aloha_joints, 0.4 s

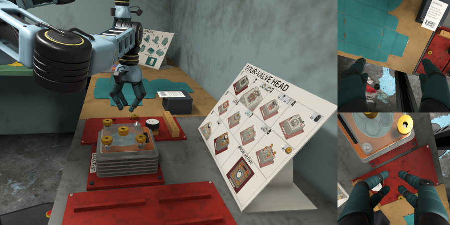R joints 53 62 -58 120 -105 97 94, 407 -243 928, -1 0 -100, -75 67 1, 18, tips 19 -17 132, 19 17 131, -19 16 131, -19 -17 131. L joints 104 32 -90 83 -79 99 -37, 518 134 1090, 0 0 -100, 0 -100 0, 112, tips 19 66 131, 19 -66 131, -19 -66 131, -19 66 131. Torso joints 712. Base. Camera 155 -934 1213, 47 80 -38, 87 -48 7
[1.813, 0.553, -1.567, 1.457, -1.381, 1.724, -0.652, 1.00, 0.019, 0.066, 0.131, 0.019, -0.066, 0.131, -0.019, -0.066, 0.131, -0.019, 0.066, 0.131, 0.917, 1.074, -1.005, 2.091, -1.835, 1.697, 1.643, 0.16, 0.019, -0.017, 0.132, 0.019, 0.017, 0.131, -0.019, 0.016, 0.131, -0.019, -0.017, 0.131, 0.712, 0.000, 0.000, 0.000]

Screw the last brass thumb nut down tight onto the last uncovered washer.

[1.813, 0.554, -1.566, 1.459, -1.380, 1.724, -0.651, 1.00, 0.019, 0.066, 0.131, 0.019, -0.066, 0.131, -0.019, -0.066, 0.131, -0.019, 0.066, 0.131, 1.020, 0.615, -1.188, 1.714, -2.004, 1.667, 1.118, 0.16, 0.019, -0.017, 0.131, 0.019, 0.017, 0.131, -0.019, 0.017, 0.131, -0.019, -0.017, 0.131, 0.712, 0.000, 0.000, 0.000]
